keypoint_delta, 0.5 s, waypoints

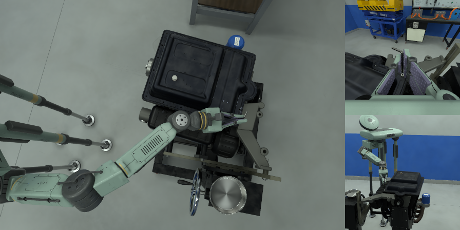R 251 857 131, 95 31 8, 9 0 -100, 4. Camera 1885, 0 99 17, 100 0 0

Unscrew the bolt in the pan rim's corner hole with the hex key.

R502502543500501415486501425
